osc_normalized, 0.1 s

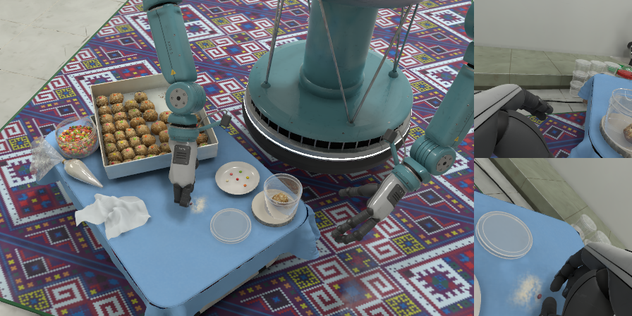R 471 -242 20, -2 0 -100, 99 13 -2, 3, tips 18 34 106, 19 60 108, 6 44 74. L 428 90 32, 3 -76 -65, -100 -3 0, 96, tips 15 12 123, 21 -106 124, 4 -106 125. Camera 1102 39 851, -67 -18 -72, -28 96 2

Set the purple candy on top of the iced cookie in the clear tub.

[-0.009, -0.011, -0.037, -0.005, 0.012, 0.020, 0.94, 0.000, 0.000, 0.000, 0.000, 0.000, 0.000, 0.000, 0.000, 0.000, 0.000, 0.000, 0.000, 0.000, 0.000, 0.000, -1.00, 0.000, 0.000, 0.000, 0.000, 0.000, 0.000, 0.000, 0.000, 0.000]
